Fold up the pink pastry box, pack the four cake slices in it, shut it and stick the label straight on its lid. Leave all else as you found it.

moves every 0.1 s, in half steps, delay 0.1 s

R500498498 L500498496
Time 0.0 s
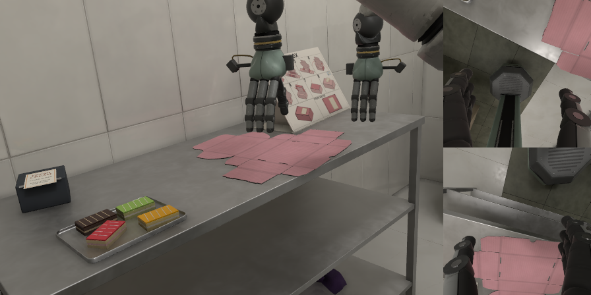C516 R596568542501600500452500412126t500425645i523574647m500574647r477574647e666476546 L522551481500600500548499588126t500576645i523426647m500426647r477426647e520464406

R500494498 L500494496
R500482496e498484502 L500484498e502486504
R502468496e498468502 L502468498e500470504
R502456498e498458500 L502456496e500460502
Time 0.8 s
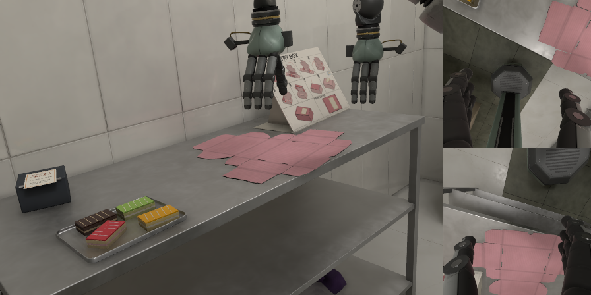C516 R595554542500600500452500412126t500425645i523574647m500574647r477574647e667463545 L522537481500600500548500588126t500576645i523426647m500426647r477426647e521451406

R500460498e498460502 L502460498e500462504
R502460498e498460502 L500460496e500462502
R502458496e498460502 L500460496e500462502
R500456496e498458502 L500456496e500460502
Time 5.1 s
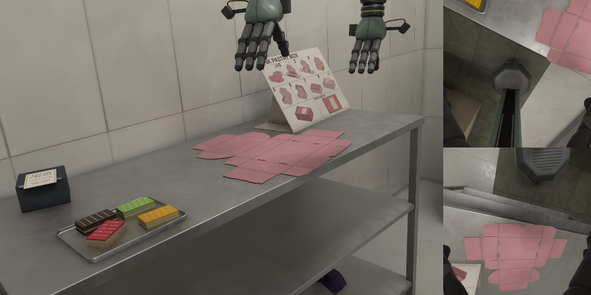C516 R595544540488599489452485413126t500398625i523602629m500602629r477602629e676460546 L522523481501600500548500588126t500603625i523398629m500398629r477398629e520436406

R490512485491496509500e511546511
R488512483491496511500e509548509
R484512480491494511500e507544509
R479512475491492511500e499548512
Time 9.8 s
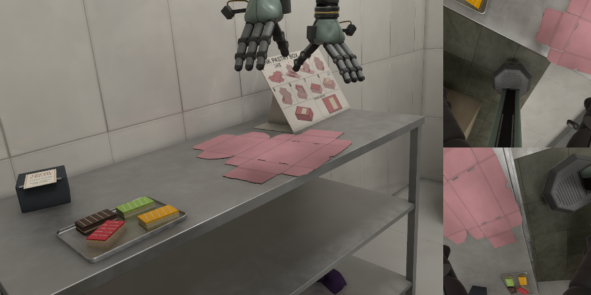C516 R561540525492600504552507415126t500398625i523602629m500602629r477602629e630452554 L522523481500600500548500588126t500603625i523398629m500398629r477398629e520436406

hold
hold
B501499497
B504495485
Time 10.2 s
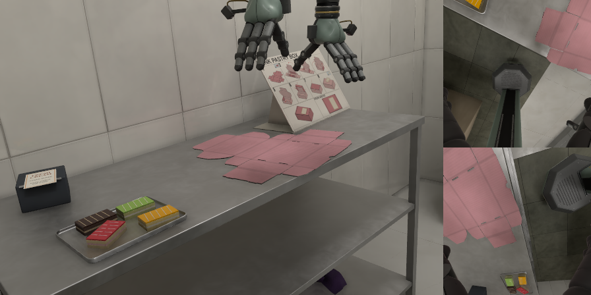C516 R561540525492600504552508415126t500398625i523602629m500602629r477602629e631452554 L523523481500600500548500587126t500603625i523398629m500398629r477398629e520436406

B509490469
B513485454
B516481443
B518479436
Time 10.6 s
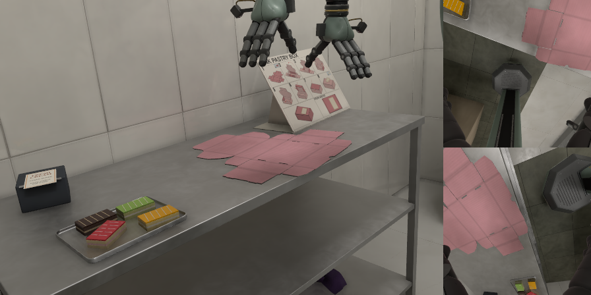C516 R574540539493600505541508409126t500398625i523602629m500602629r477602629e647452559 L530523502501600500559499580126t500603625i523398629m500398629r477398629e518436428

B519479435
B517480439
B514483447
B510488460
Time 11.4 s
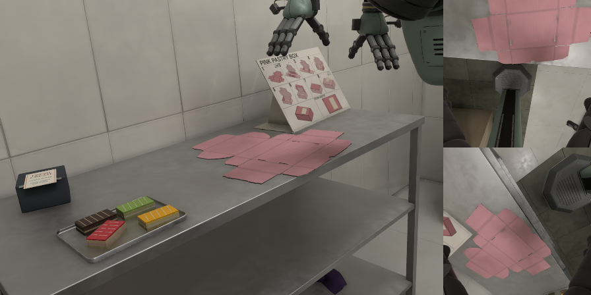C516 R602540561494600506519507402126t500398625i523602629m500602629r477602629e677452564 L551523534500600500576500565126t500603625i523398629m500398629r477398629e522435464

hold
hold
hold
hold
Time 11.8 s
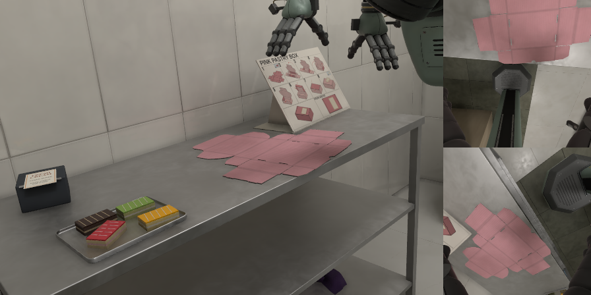C516 R602540561494600506519507402126t500398625i523602629m500602629r477602629e677452564 L551523534500600500576500565126t500603625i523398629m500398629r477398629e522436465

hold
hold
hold
R480518532500484498500t500503503i500497502m500497502r500497502 L481528492500474500500t500496503i500503502m500503502r500503502e492506499
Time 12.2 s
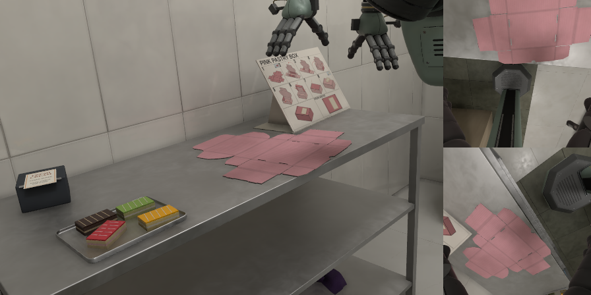C516 R602540561494600506519507402126t500398625i523602629m500602629r477602629e677452564 L550523534501600500576499565126t500603625i523398629m500398629r477398629e522436465

R460540566498470496500t500507506i500493504m500493504r500493504 L461560490500450500500t500493506i500507504m500507504r500507504e472524499
R453550577496464496500t500510509i500489507m500489507r500489507 L449574488500440500500t500490509i500511507m500511507r500511507
R451552575498464496500t500512510i500488508m500488508r500488508 L447572486500440500500t500488510i500512508m500512508r500512508
R458554566500468498500t500512510i500488508m500488508r500488508 L451568484500440500500t500488509i500512508m500512508r500512508
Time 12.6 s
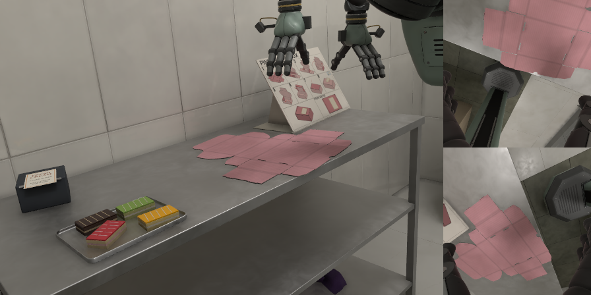C516 R592550577497600503543504410126t500405632i523592635m500592635r477592635e665455568 L541537532501600500543500590126t500595632i523408635m500408635r477408635e514443464

R465556558500470498500t500513509i500490507m500490507r500490507 L456568483500440500500t500488509i500510507m500510507r500510507
R472558551500474498500t500507505e446540518 L456570483500442502500t500489507i500506504m500506504r500506504
R473560545500480498500t500507505i500494504m500494504r500494504e448546516 L455570487500442502500t500495503i500506503m500506503r500506503
R475564541500482498500t500502501i500499500m500499500r500499500e452552515 L455570489500444500500t500495503i500505503m500505503r500505503
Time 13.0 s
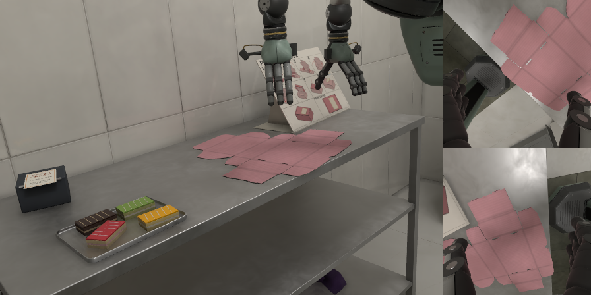C516 R585563589498600501560502420126t500415640i523582642m500582642r477582642e653463571 L531553530500600499498501600126t500583640i523418642m500418642r477418642e505455464

R473562539500480498500t500510505i500495503m500495503r500495503e451548511 L455570487500446500500t500494503i500504502m500504502r500504502
R475564540500480498500t500503501i500498501m500498501r500498501e449552508 L455572485502446500500t500501500i500499500m500499500r500499500
R475562540502482500500t500506503i500498501m500498501r500498501e449558506 L457570485502448502500t500499501i500501501m500501501r500501501
R476564538500482500500t500512505i500494502m500494502r500494502 L459570485500446502500t500492503i500505502m500505502r500505502
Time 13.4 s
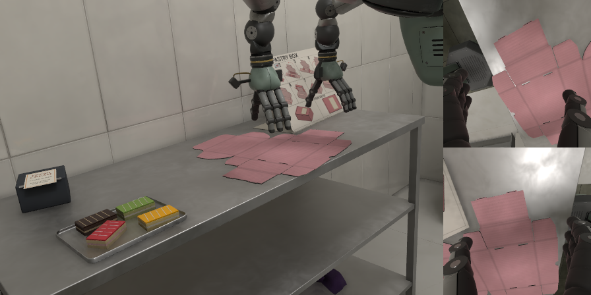C516 R579578598500600500571500429126t500421643i523579644m500579644r477579644e643474573 L521569527501600500459500591126t500581642i523420643m500420643r477420643e499466462

R478560536500482498500t500517506i500492503m500492503r500492503 L459570487500446500500t500499501i500502501m500502501r500502501e480564496
R488534521t500514505i500494503m500494503r500494503 L457570489500448500500e481564492
R496508504502496500500t500493497i500501500m500501500r500501500 L459566487500450500500t500503499
R500496498t500486494i500505498m500505498r500505498 L477540489500468502500
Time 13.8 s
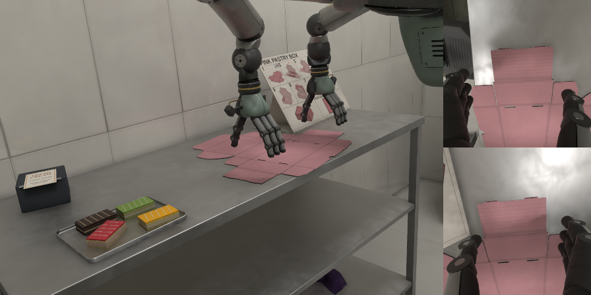C516 R576587603501600499577499436122t500434648i523573646m500573646r477573646e636480573 L511585526501600499426501567126t500580643i523422644m500422644r477422644e495479461

Ri500505498m500505498r500505498
L502498498502500500500
hold
Rt500499500
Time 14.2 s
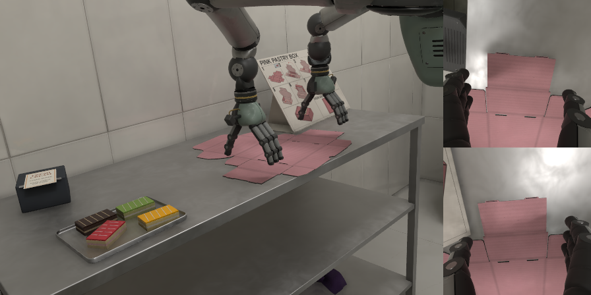C516 R576586603501600500577499436126t500420642i523578644m500578644r477578644e636480573 L511586525501600500423501564126t500580643i523422644m500422644r477422644e494481460

L500498498
hold
L502496496
L502496496
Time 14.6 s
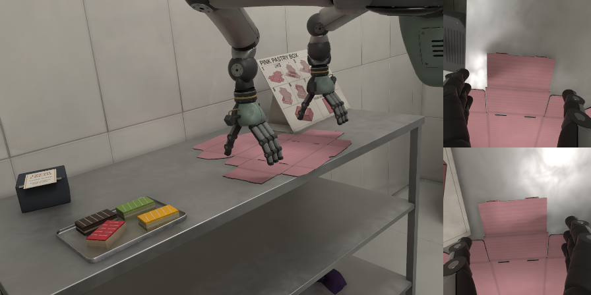C516 R576587603501600500577499436126t500420643i523578644m500578644r477578644e636480573 L511586525501600500423501564126t500580643i523422644m500422644r477422644e494481460

hold
hold
R498526502 L498526502
R498552504 L497552506
R500550502e482544500 L498550504
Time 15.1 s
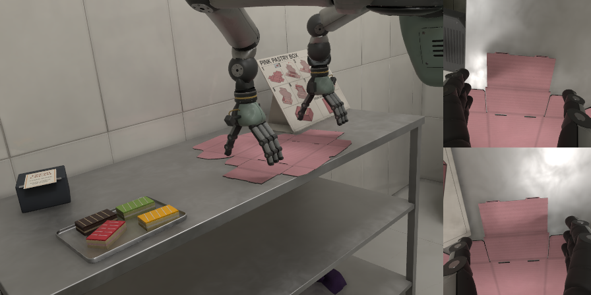C516 R576590604501600500577499436126t500420643i523578644m500578644r477578644e634484573 L511590525501600500423501564126t500580643i523422644m500422644r477422644e495484462

R500532502e488534499 L498532502
R502522498e490526499 L500522496
R501518492 L501518492
R497508472500504500500 L490508481500504500500
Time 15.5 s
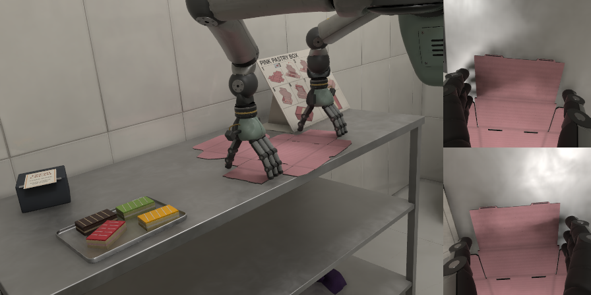C516 R576598604501600500577499436126t500420643i523578644m500578644r477578644e633489573 L510598526501600500423501564126t500580643i523422644m500422644r477422644e496488463

R495500451500506500500 L481502468500506500500
R494500443500508500500 L476500459500506500500
R495500441500508500500 L477500457500508500500
R495500441500506500500 L478500459500508500500t500499500
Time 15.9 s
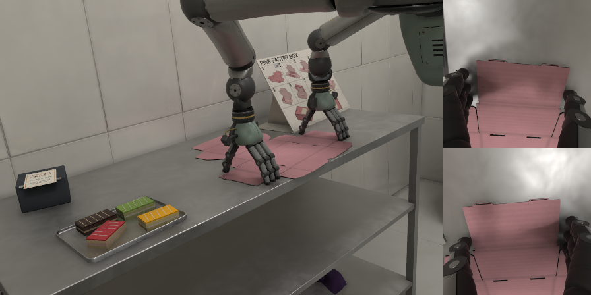C516 R575599595501600500574499432126t500420642i523578644m500578644r477578644e636489573 L506598520500600500426500567126t500581642i523422644m500422644r477422644e491487456

R495500441500506500500 L478502461500506500500r500499500
R495500441500508500500 L478502461500506500500
R497500441500508500500i500501500m500501500 L478500459500506500500
R495500441498508500500 L478500459500508500500
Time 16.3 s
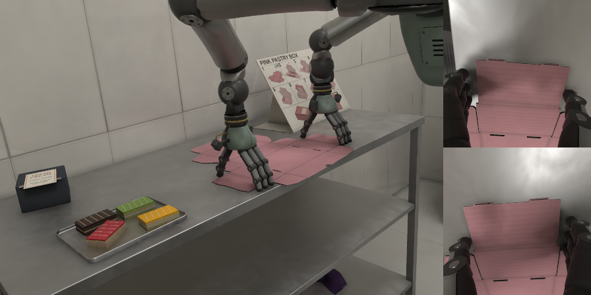C516 R574599583501600500570500429126t500420642i523578644m500578644r477578644e637489574 L501598512500600500430500571126t500581642i523422644m500422644r477420644e487486449

R495500439498508500500 L476500461500508500500t500499501r500501500
R495500441500506500500 L476500461498506500500e489494475
R496500445500506500500t500501500i500499500m500499500 L478500461498506500500t500498501i500499500r500501500e491490477
R498500466 L489500475
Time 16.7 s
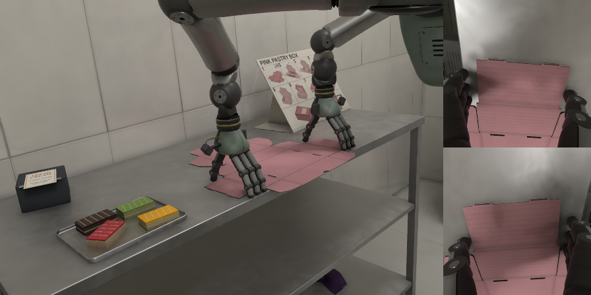C516 R573599569501600500566499425126t500419642i523579644m500579644r477578644e637490573 L496598502500600499434501575126t500581642i523422644m500422644r477421644e484484442

R499500488500502500500
Li500501500
Li500501500
R500498498t500499499i500501499m500501499r500502499 L502496500t500499500i500499499m500498499r500499499
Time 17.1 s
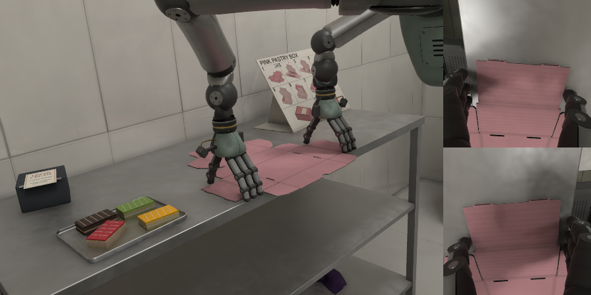C516 R572599568501600500566499424126t500420642i523579644m500579644r477579644e636490573 L495598501500600499434501576126t500581642i523421644m500422644r477421644e484484441

R500482498 L502480500
R497466494t500501501i500499501m500499501r500499501 L500460500t500498501i500501501m500501501r500501501
R483458474t500504503i500495503m500495503r500494503 L498442502t500496503i500506503m500506503r500505503
R466460448t500508503i500491503m500491503r500490503 L494438503500494496500t500492503i500509503m500509503r500508503
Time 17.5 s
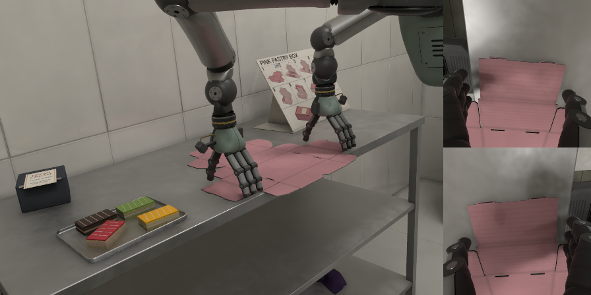C516 R571594567501600500565499424126t500419642i523579644m500579644r477579644e636488573 L495593501500600499434501576126t500579642i523421644m500421644r477421644e484480439

R454476426t500511502i500489502m500489502r500488502e443488486 L487452509504466478500t500490502i500511502m500511502r500511502
R449494414t500510501i500489501m500489501r500490501 L481468512508434461500t500490501i500511501m500510501r500511501
R448502410t500505500i500490500m500490500r500490500 L475478511510420451500t500495500i500510500m500510500r500510500
R448502408t500500501i500490500m500490500r500490500 L472480513512420451500i500510500m500510500r500510500
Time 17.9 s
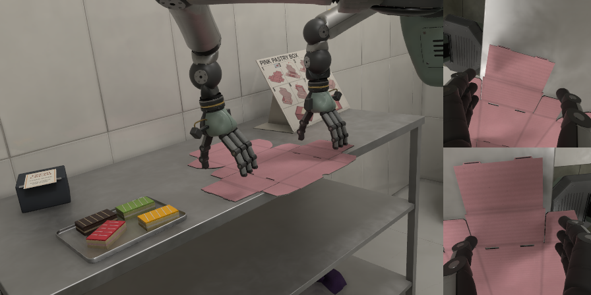C516 R561591551501600500565500424118t500431645i523566647m500566647r477566647e623487569 L492583504519598507415514550117t500569645i523434647m500434647r477434647e481482429

R452502408t500502500i500495500m500495500r500495500 L474478513512420451500t500496500i500511500m500511500r500510500e487538434
R453502412t500506500i500496500m500496500r500496500 L476478515510424451500t500493500i500511500m500511500r500511500
R462510427t500510500 L474478519508438443500t500490500i500511500m500511500r500511500
R474518449t500508501i500496500m500496500r500497500 L471478521512454433500t500490500i500511500m500511500r500512500
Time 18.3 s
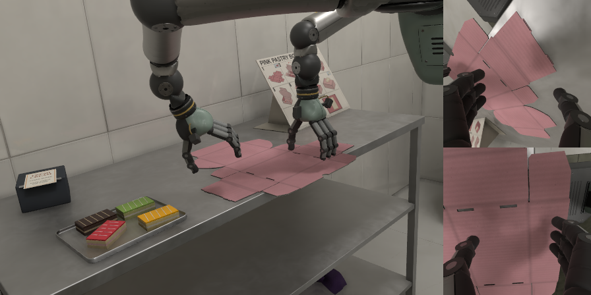C516 R550591531501600500566500424108t500434645i523559647m500559647r477559647e608490562 L486579508544583533412547499100t500564645i523447647m500447647r477446647e479491416

R487522474t500516503i500489501m500489501r500489501 L467476524514468425500t500490500i500510500m500511500r500511500
R497524494t500500499i500499500m500499500r500499500 L469478527515476421500t500491499i500505500m500505500r500505500
R504516500504500504500t500501499i500502500m500502500r500502500 L471478529517478419500t500490499i500504500m500504500r500504500e523578579
R506504499509500509500 L475478529517478421500t500490500e535588584
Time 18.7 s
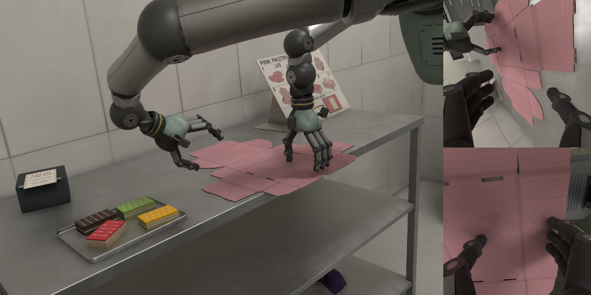C516 R547597526500600500565500424093t500443646i523553647m500553647r477553647e605494560 L478573514572544553454588488079t500554645i523457647m500457647r477457647e481505426

R506496497515500514500 L483488526516482429500t500499500i500501500m500501500r500501500e548594590
R509496495520500516500i500502500 L493500525514486443500t500489500i500508499m500508499r500508499e561594587
R509498495522500519500 L512522521508492467500t500499500i500501500m500501500r500501500e554576560
R509498495522500519500 L522536519t500496500e540552537
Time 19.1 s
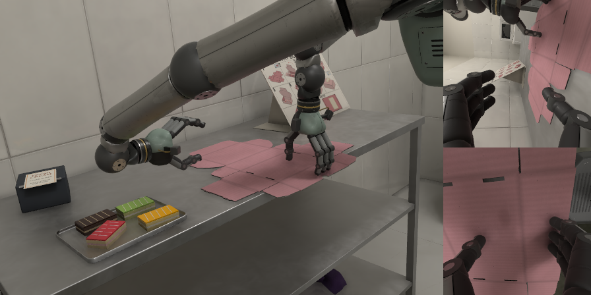C516 R548596526490599512565516425098t500441645i523556647m500556647r477556647e605493560 L474572519576502565502600495067t500546645i523461646m500461646r477461646e491523441

R509498495524500519500 L519524512t500498499
R509500495524500519500 Lt500498500
R507500495524500521500 Lt500498500
R507500495522500519500e472506479
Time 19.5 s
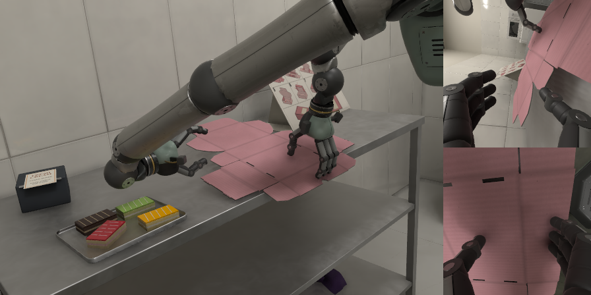C516 R549595525476593528561537430098t500441645i523557647m500557647r477557647e602493557 L476576521576500565504600496066t500543645i523460647m500459647r477459647e494526443

R504500496515500512500
hold
hold
hold
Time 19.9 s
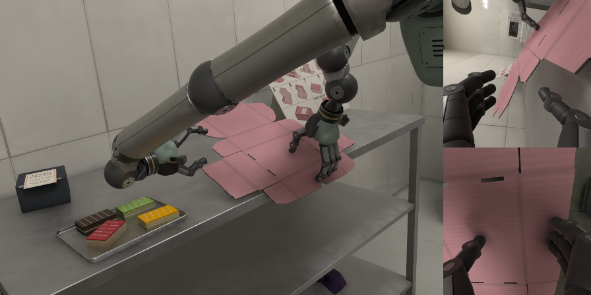C516 R549595524470588535558547433099t500441645i523558647m500557647r477558647e599493555 L476576521576500565504600496066t500543645i523459647m500459647r477459647e494526443

Rr500499500
L508496499
L510494499
hold
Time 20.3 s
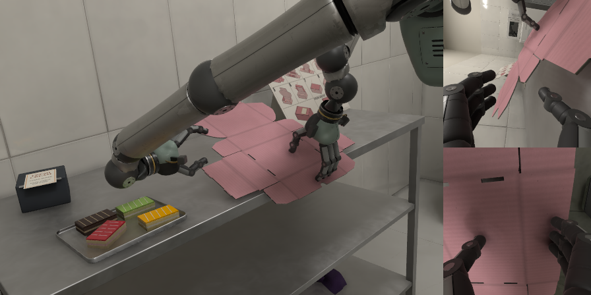C516 R549595524470588535558547433099t500441645i523558647m500558647r477558647e599493555 L477576521576500565504600496066t500543645i523459647m500459647r477459647e493526442

Ri500499500m500499500r500498500
hold
Ri500498499
L515498508
L535498526
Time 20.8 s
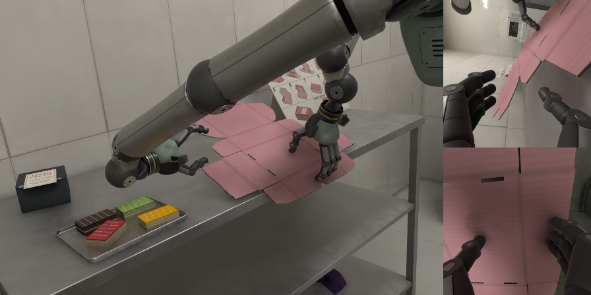C516 R549595524470589535558547433099t500441645i523556646m500558646r477557646e599493555 L478576522576500565504600496066t500543645i523459647m500459647r477459647e493525442

Ri500501500r500498500 L554496540
Ri500501501m500498500 L561496545
L559496545
L554496542
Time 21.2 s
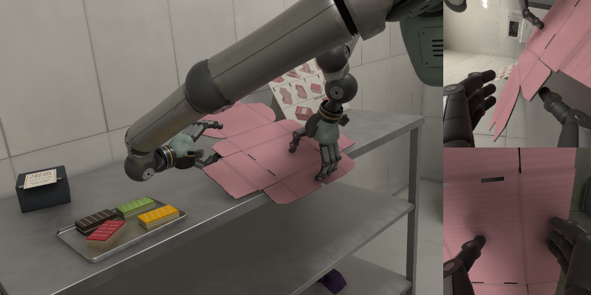C516 R549595525470588535558547433098t500441645i523557646m500557646r477557646e599493555 L489576532576500565504600496066t500543645i523459647m500459647r477459647e493525441

L550498538
L545498533
R502502502494500495500 L535498526
R499502506476500479500 L519498512
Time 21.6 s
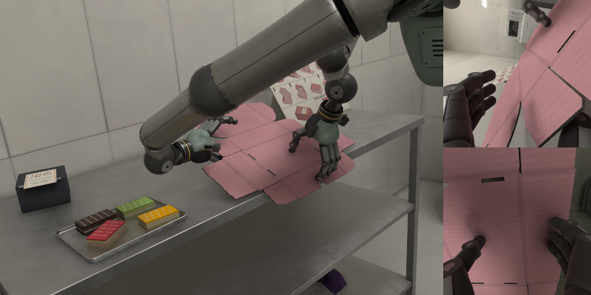C516 R549595525471590534559544432098t500441645i523557647m500556646r477556646e599493556 L498576539576500565504600496066t500543645i523459647m500459647r477459647e494527442

R495502509465500472500m500500501 L510498501504500504500t500503500i500497500m500497500r500497500
R493502507470500477500m500501500r500500501 L510496497513500513500t500507500i500493500m500493500r500493500
R495508506478498483500 L515496494520502520500t500506500i500493500m500493500r500493500
R496512504480498484500r500501500 L517494490522502523500t500503500
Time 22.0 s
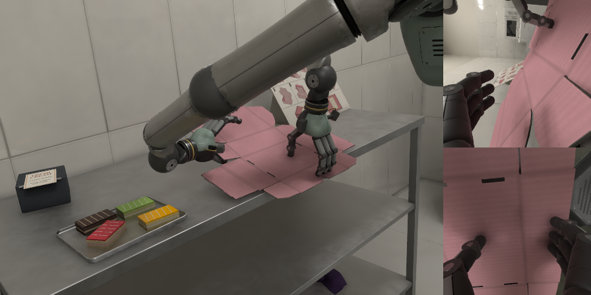C516 R548595526487598515564520426097t500442645i523557647m500557647r477556647e605492560 L499577539576502566494600504081t500553645i523454647m500454647r477454647e493528439

R496514504480500484500 L519492492521502525500
R498516504480500484500 L519492494522502523500t500494501
R498520504482498484500t500498500 L519492494522502523500t500491501
R500522504482498484500 L519492494522502523500t500488501
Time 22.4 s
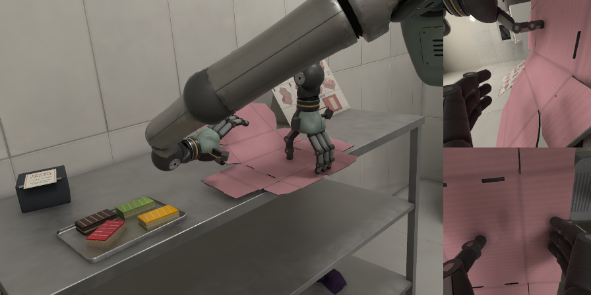C516 R547596527497600503565505424097t500443645i523557647m500557646r477557646e606493560 L502577537575506566474594522089t500559644i523452647m500452647r477452647e491529432

R500520500483498486500 L515490496520502520500t500486501
R502516500t500497501 Lt500485501
Lt500487501
R504512498494500495500t500496501 Lt500488501
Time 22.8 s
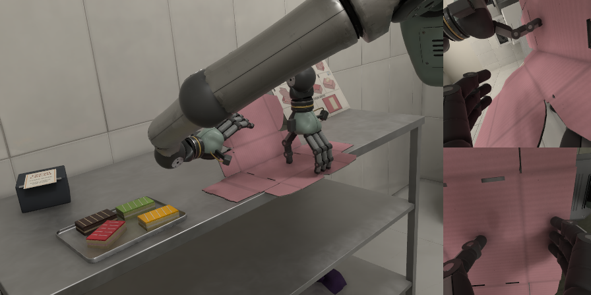C516 R547597527500600499565499424097t500443645i523557647m500557646r477557646e605494560 L503576537575507566467590528080t500550645i523452647m500452647r477452647e490528429

hold
Rt500496500
Lt500493500
Rt500496500
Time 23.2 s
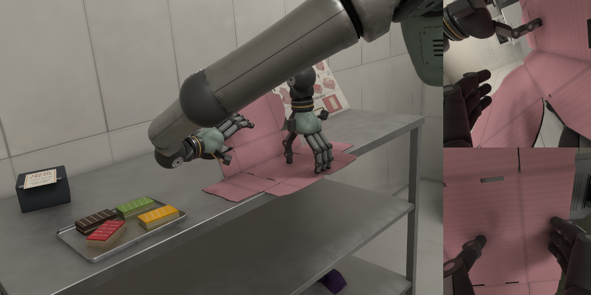C516 R547597526501600499565499424097t500442645i523557647m500557646r477557646e605494560 L503576537575507566468590528077t500547645i523452647m500452647r477452647e490528429

R504516500496498498500 L509494495500502502500t500498500i500496500m500496500r500496500
R504518500500498500500t500495500e492504495 L514490485502506504500t500504500i500493500m500493500r500493500
R504522500504498502500 L518486480504508504500t500510500i500490500m500490500r500490500
R506524501506496505500 L519486478504508504500t500514500i500489500m500489500r500489500
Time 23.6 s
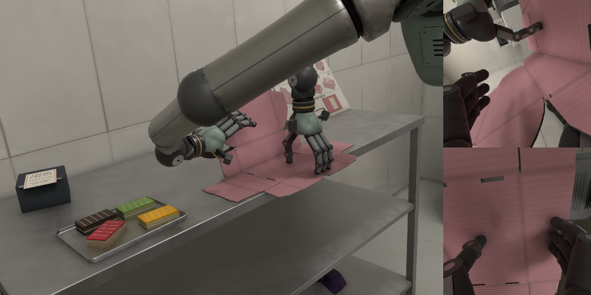C516 R547598526498600503565503424098t500442645i523558646m500557646r477557646e605493559 L505575535577508563466589531088t500552645i523446647m500446647r477446647e489527427

R506524501504496502500t500495499 L519488478502506504500t500517499i500488500m500488500r500488500
L519490478502506504500t500515499
Rt500496499i500498500 L521492476501508506500t500514498
L521496476501508506500
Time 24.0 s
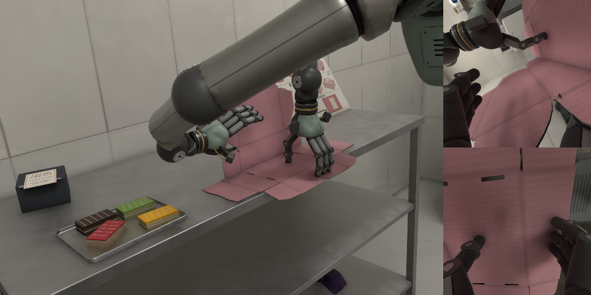C516 R547598526496600505566507425100t500440645i523558646m500557646r477557646e605494559 L509572530580510560463586535117t500570645i523435647m500435647r477435647e487525422

Rt500497500m500499501 L523500476502506504500
Rr500500501 L525506477500504504500t500501500
Rt500498501i500498501 L525512477497502506500t500499500
Rt500499501 L525518477t500496501
